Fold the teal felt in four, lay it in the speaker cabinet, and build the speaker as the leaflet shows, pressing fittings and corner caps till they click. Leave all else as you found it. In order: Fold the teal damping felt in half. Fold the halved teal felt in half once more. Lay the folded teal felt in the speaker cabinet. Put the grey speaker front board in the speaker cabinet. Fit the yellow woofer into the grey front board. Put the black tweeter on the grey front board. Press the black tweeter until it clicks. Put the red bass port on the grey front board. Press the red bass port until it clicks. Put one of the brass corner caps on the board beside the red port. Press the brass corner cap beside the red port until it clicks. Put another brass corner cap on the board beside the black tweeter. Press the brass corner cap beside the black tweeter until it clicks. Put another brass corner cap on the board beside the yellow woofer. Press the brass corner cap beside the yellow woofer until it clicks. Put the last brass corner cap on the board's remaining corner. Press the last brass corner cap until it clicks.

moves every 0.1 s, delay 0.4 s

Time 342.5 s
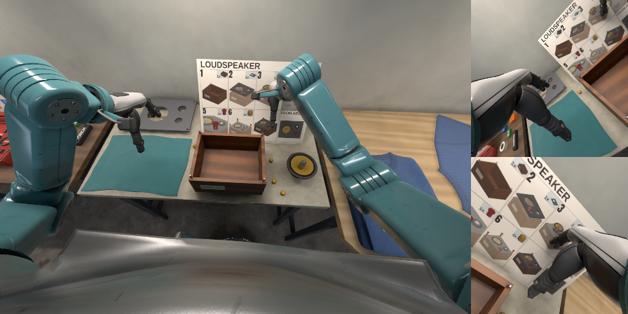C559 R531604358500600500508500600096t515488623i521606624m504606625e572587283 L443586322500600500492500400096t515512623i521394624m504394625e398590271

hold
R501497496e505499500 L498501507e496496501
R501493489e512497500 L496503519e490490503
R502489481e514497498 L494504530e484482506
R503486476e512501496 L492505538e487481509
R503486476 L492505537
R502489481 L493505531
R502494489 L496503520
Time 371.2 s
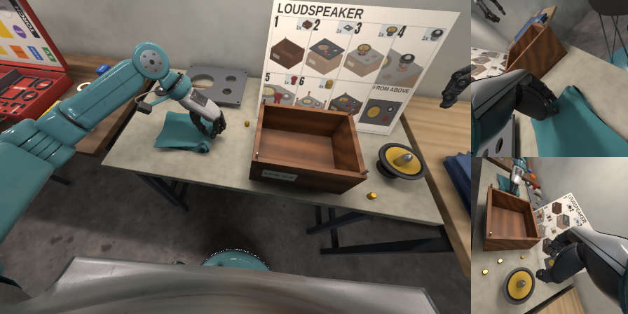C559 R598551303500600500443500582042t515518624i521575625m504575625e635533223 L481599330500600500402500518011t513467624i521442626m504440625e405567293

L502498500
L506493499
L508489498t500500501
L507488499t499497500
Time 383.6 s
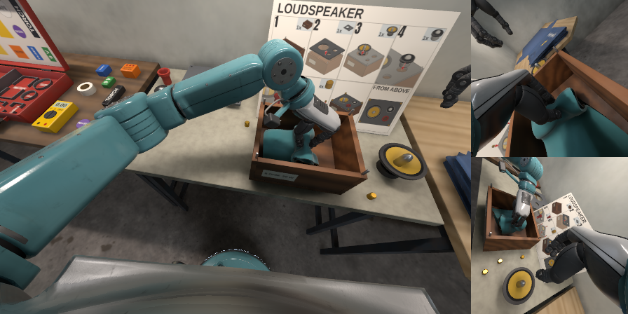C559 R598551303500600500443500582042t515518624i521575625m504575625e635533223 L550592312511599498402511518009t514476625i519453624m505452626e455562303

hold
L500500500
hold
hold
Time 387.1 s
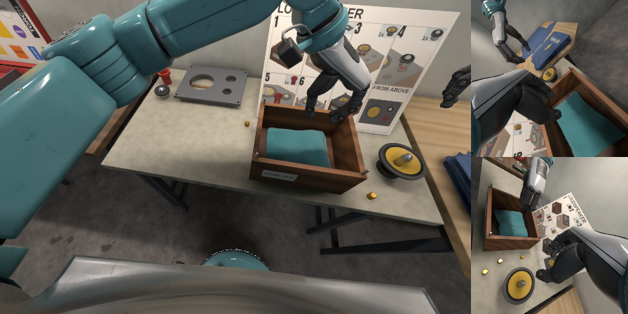C559 R598551303500600500443500582042t515518624i521575625m504575625e635533223 L544563313500600500402500518030t515475624i521430626m504431626e454535308

B501513468
B501519454
B502523443
B502527436
B502528432
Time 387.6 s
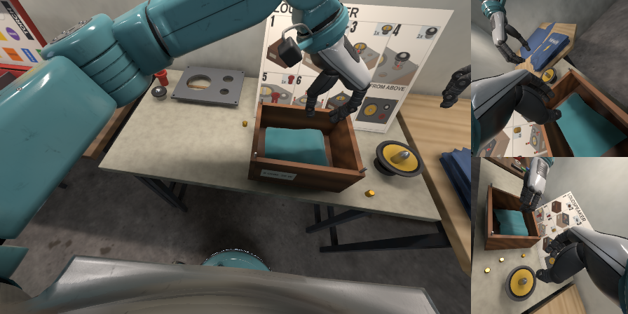C559 R598551303500600500443500582042t515518624i521575625m504575625e635533223 L544563313500600500402500518030t515475624i521430626m504431626e454535308

B502528431
B502527435
B502524443
B502519454
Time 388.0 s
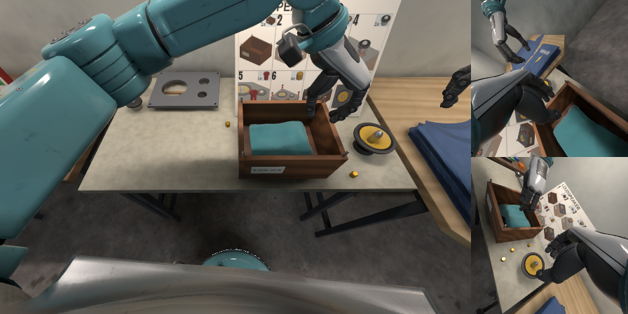C559 R598551303500600500443500582042t515518624i521575625m504575625e635533223 L544563313500600500402500519030t515475624i521430626m504431626e454535308

B501513467
B500507482
hold
hold
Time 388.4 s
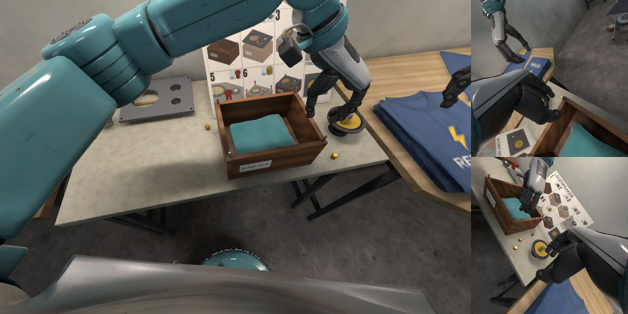C559 R598551303500600501443499582042t515518624i521575625m504575625e635533223 L545563313500600500402500518030t515475624i521430626m504431626e454535308

hold
hold
hold
L496490501500499500500t500502500i500499500m500498500
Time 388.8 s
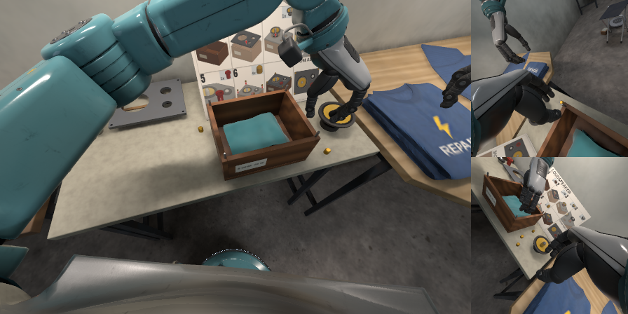C559 R598551303500600500443500582042t515518624i521575625m504575625e635533223 L544563313500600500402500518030t515475624i521430626m504431626e454535308

L490483502500498500500t500508500i500493500m500493500
L474486505500495500500t500513500i500487500m500487500
L457495509500492500500t500516500i500484500m500484500
L448499512500490500500
L448500511499489500500e449502499
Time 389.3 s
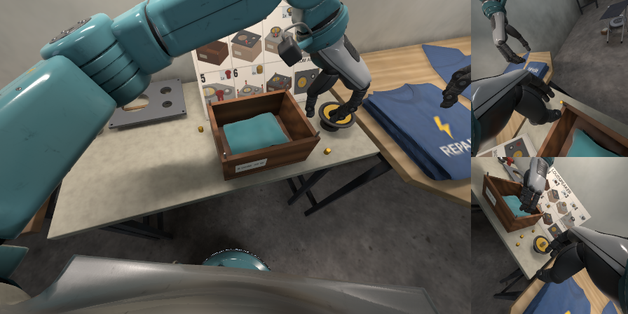C559 R598551303500600500443500582042t515518624i521575625m504575625e635533223 L544562313500600500402500518030t515476624i521430626m504430626e454534308

L449501511499489501500e449501495
L448501513500489501500
L448503515500490500500
L449505517500490500500
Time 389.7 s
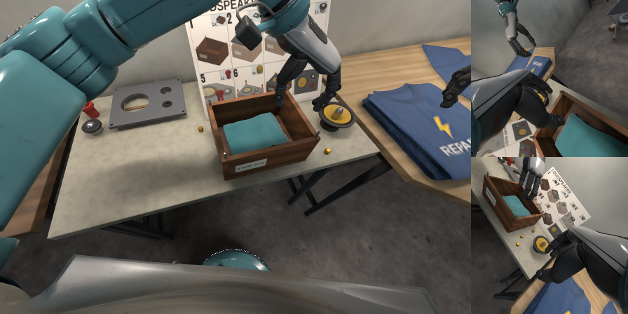C559 R598551303500600500443500582042t515518624i521575625m504575625e635533223 L526558317501600500400501505063t515492624i521414626m504413626e433534309

L451508519499490501500
L453510521499491501500
L454512524500492501500e469505483
L455514526500493500500e472505483
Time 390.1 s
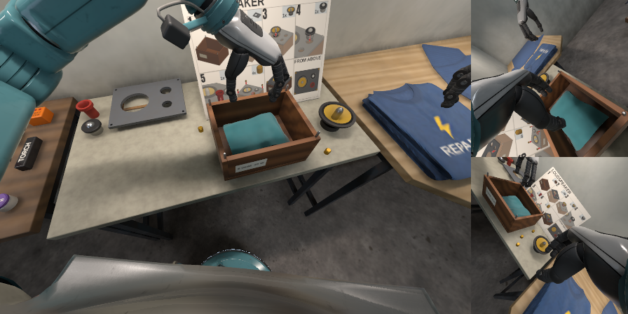C559 R598551303500600500443499582042t515518624i521575625m504575625e635533223 L506559322501600500400501491065t515493624i521413626m504413626e417536306

L457516527500493500500
L459518529500493501500
L460519531500493501500
L461519531500493500500
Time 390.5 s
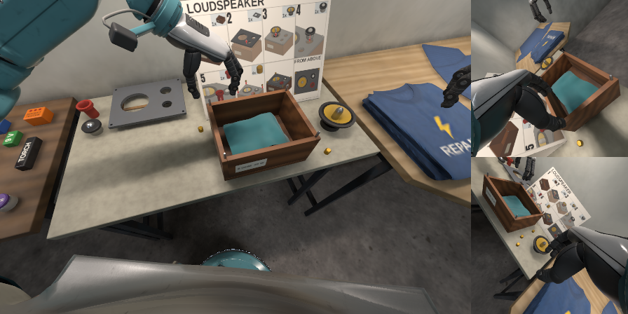C559 R598551303500600500443500582042t515518624i521575625m504575625e635533223 L486563331500600500402500478065t515493624i521413626m504413626e401539299

L461520531500494500500
L461520531500494501500
L461519531501493501500
L461519530501493501500e499502498
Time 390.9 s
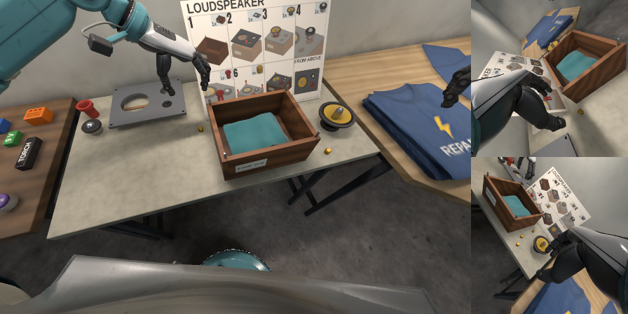C559 R598551303500600500443500582042t515518624i521575625m504575625e635533223 L468570343500600500405500468065t515493624i521413626m504413626e393543293

L461519530501493500500e501500501
L462519530501493500500e505503504
L464519529500494501500e510504507
L468518526500495501500
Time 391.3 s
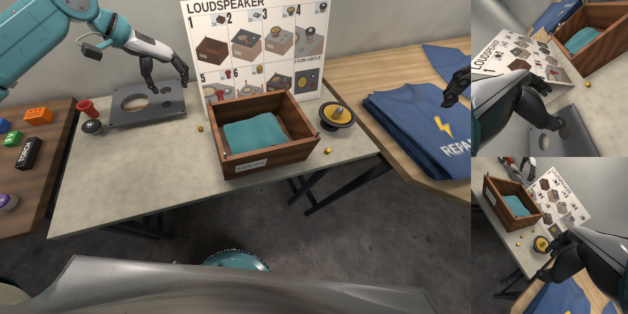C559 R598551303500600500443500582042t515518624i521575625m504575625e635532223 L449580358500600500409500458065t515493624i521413626m504413626e391546291

L479518517501496501500
L490518508
L497511503
L500503501500500500500
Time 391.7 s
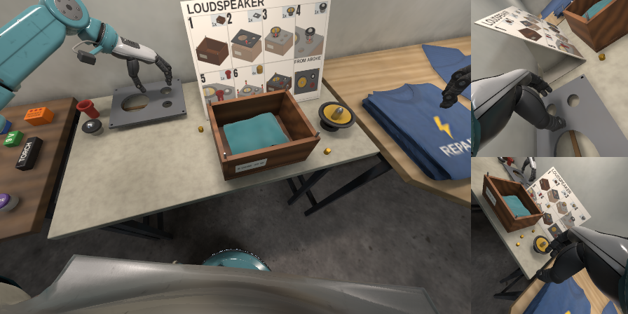C559 R598551303500600500443500582042t515518624i521575625m504575625e635533223 L433588371500600499414500450065t515493624i521413626m504413626e395547294

hold
L500500500
hold
L500501500t501496500m500503500
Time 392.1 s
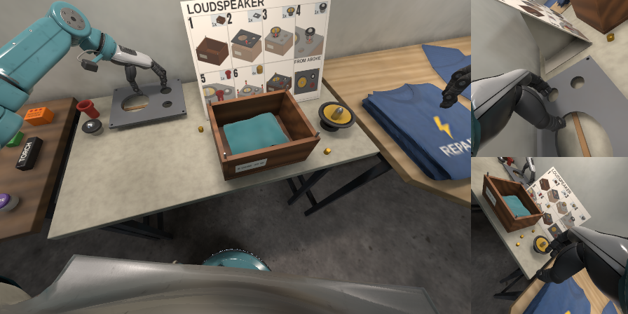C559 R598551303500600500443500582042t515518624i521575625m504575625e635533223 L429594374500600500415500448065t515493624i521413626m504413626e396549294

L500507500t501494500i500503500m500505500
L500513500
L500516500t500495500m500505500
L500514500t500496500i500503500m500505500
L500508500t500496500m500505500
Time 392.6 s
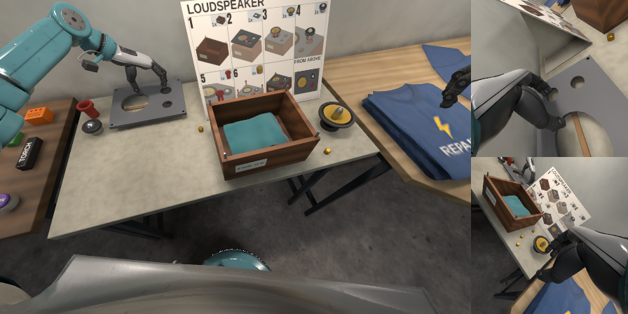C559 R598551303500600500443500582042t515518624i521575625m504575625e635533223 L429595374500600500415500448061t515490624i521413626m504415626e396550294

Lt500496500i500503500m500506500
Li500504500m500506500
Lt500497500i500504500m500506500
Lt500497500i500505500m500503500
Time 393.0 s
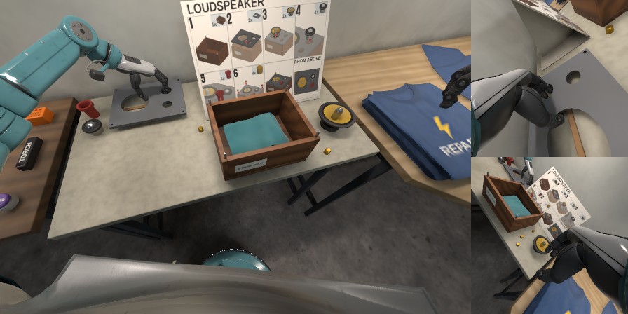C559 R598551303500600500443500582042t515518624i521575625m504575625e635533223 L428600374500600500415500448052t515486624i521417626m504420626e397552294

Lt500496500i500506499m500500499
Lt500501500i500506499
Li500506500
Lt500499500i501500500
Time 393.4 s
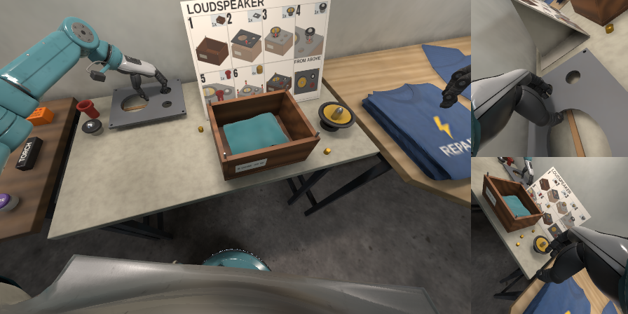C559 R598551303500600500443500582042t515518624i521575625m504575625e635533223 L429600374500600500415500448044t516482624i521421626m504426626e397552294

Lt500487498i500506499m500504499
Lt501476495i500513497m500508499
Lt502469491i499519495m500510497
Lt503472491m500510497
Lt503471491i499520495m500512497
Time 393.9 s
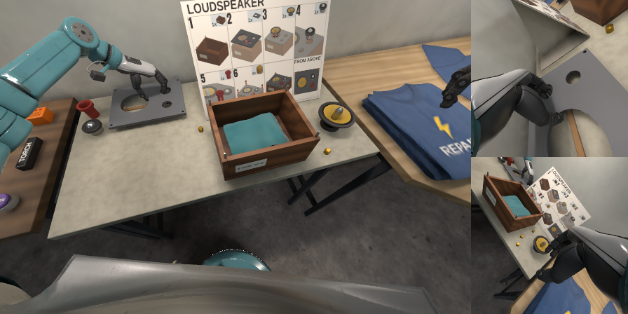C559 R598551303500600500443500582042t515518624i521575625m504575625e635533223 L429600374500600500415500448041t515482625i521426626m504425625e397552294

L500498500i500519495
L501488499
L502476495t503471491
L505470481
L509471465e468490475
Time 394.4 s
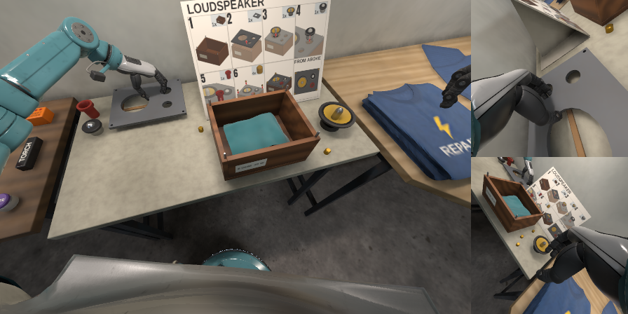C559 R598551303500600500443500582042t515518624i521575625m504575625e635533223 L429600374500600500415500448036t515478624i520428625m504427625e397552294

L512473455499500499500e466489471
L513475451498500499500
L513476450
L514477451498500499500
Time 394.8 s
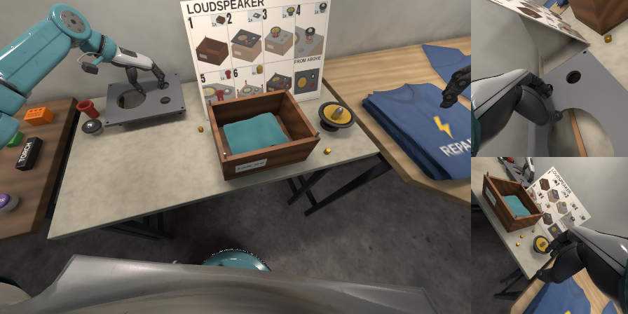C559 R598551303500600500443500582042t515518624i521575625m504575625e635533223 L430592371500600500415500448036t516479624i520428625m504427625e393550292

L514476451
L515477452498500499500
L520477454498500499500
L527477457
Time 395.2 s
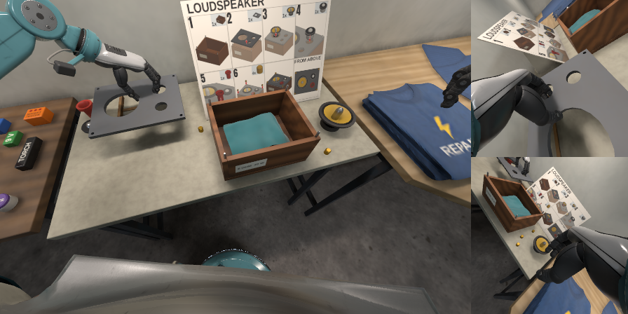C559 R598551303500600500443500582042t515518624i521575625m504575625e635533223 L435582351500600500415500448036t516479624i520429625m504427625e379545279

L536479465498500499500
L543482473e510495519
L550486485498501499500t501470491e519496532
L553491495498501499500e529498541
